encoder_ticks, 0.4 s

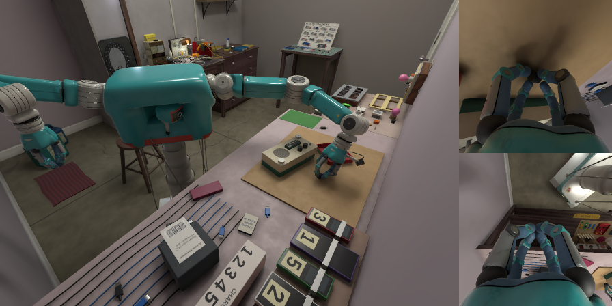R joints 106 90 -84 124 113 -88 -33, 369 -318 177, 0 1 -100, 3 100 1, 5, tips 0 -9 124, 9 0 124, 0 9 123, -9 0 123. L joints 46 86 -48 62 -62 84 -6, 449 585 28, 8 -38 -92, 98 18 1, 15, tips 0 13 123, 19 0 123, 0 -15 124, -19 0 123. Torso joints 338. Base. Camera 984 138 598, -79 13 -60, 18 98 -2
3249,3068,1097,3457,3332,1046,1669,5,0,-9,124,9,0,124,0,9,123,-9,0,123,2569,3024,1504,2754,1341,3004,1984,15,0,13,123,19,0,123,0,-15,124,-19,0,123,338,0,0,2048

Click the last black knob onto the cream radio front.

3249,3068,1097,3457,3332,1046,1669,4,0,-9,123,10,0,123,0,9,123,-9,0,123,2569,3024,1504,2754,1340,3004,1983,0,0,11,122,20,0,123,0,-9,121,-19,0,123,338,0,0,2048
